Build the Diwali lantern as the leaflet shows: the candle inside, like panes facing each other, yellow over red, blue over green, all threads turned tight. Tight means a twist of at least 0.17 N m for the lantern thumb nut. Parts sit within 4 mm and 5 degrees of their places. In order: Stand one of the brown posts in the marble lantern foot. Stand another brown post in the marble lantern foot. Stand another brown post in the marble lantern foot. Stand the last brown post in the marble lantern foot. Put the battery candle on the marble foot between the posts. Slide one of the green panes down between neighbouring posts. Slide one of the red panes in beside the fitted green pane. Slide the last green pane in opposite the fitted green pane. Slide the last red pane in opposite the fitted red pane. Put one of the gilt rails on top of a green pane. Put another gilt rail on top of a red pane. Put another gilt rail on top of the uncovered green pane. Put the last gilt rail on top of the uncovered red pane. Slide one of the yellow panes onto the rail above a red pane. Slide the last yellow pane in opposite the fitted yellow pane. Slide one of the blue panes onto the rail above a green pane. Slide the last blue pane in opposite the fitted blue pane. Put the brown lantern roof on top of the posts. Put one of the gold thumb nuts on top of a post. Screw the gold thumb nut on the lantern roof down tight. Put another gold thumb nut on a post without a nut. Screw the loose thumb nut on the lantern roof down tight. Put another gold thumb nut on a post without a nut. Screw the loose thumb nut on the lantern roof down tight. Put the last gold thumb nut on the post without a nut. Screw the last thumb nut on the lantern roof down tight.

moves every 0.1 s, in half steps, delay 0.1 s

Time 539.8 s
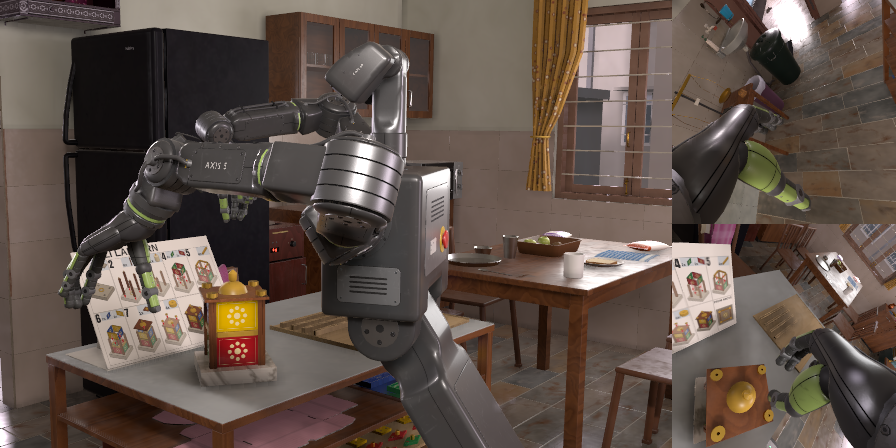C507 R440553691499600499535501594034t515522625i524571625m506572625r490540566l479539559e499497701 L422566519500600500595500469096t515512623i521394624m504394625r487393622l472396602e505519465

hold
hold
hold
hold
hold
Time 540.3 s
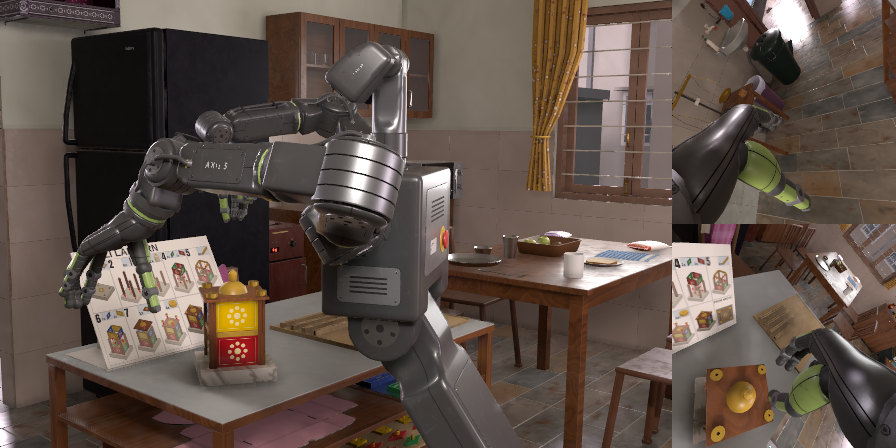C507 R440553690499600499535501594034t515522625i524571625m506572625r490540566l479539559e499497701 L422566519500600500595500469096t515512623i521394624m504394625r487393622l472396602e505519465

hold
hold
hold
hold
hold
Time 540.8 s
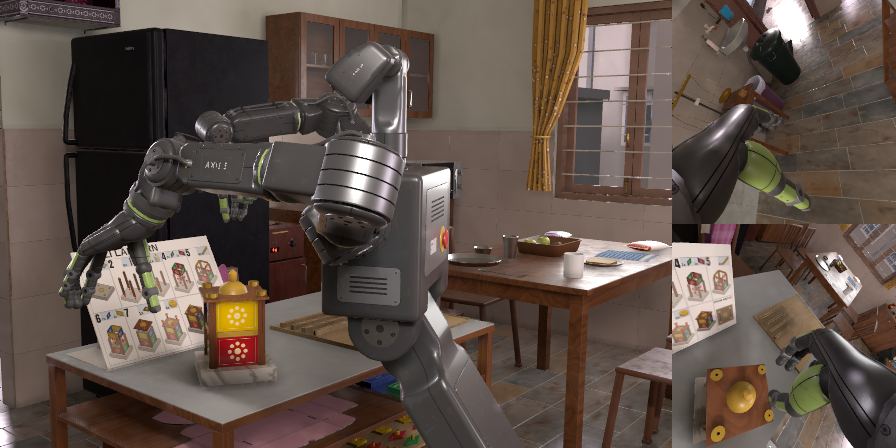C507 R440553690499600499535501594034t515522625i524571625m506572625r490540566l479539559e499497701 L422566519500600500595500469096t515512623i521394624m504394625r487393622l472396602e505519465

done
